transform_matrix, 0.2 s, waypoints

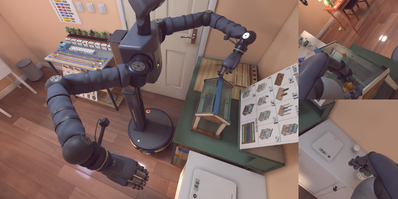R 161 -620 359, 0 0 -100, 100 0 0, 96, tips 15 -12 123, 21 106 124, 4 106 125, -13 107 122, -28 104 102. L 512 53 285, -3 -3 -100, 53 85 -4, 14, tips 15 -33 124, 23 -61 125, 5 -63 125, -10 -43 56, -22 -42 51. Base. Camera 299 -697 913, -22 57 -79, 96 27 -8
right matrix: -0.002 1.000 -0.002 0.161 1.000 0.002 -0.001 -0.620 -0.001 -0.002 -1.000 0.359; gripper: 0.096; thumb: 0.015 -0.012 0.123; index: 0.021 0.106 0.124; middle: 0.004 0.106 0.125; ring: -0.013 0.107 0.122; little: -0.028 0.104 0.102
left matrix: -0.847 0.530 -0.033 0.512 0.531 0.847 -0.026 0.053 0.014 -0.039 -0.999 0.285; gripper: 0.014; thumb: 0.015 -0.033 0.124; index: 0.023 -0.061 0.125; middle: 0.005 -0.063 0.125; ring: -0.010 -0.043 0.056; little: -0.022 -0.042 0.051
base: 0.000 0.000 0.000

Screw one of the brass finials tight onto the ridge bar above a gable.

right matrix: -0.002 1.000 -0.002 0.161 1.000 0.002 0.000 -0.620 0.000 -0.002 -1.000 0.358
left matrix: -0.519 0.854 -0.043 0.512 0.855 0.519 0.004 0.052 0.026 -0.035 -0.999 0.285; gripper: 0.000; thumb: 0.013 -0.047 0.119; index: 0.023 -0.057 0.123; middle: 0.005 -0.054 0.122; little: -0.021 -0.041 0.051
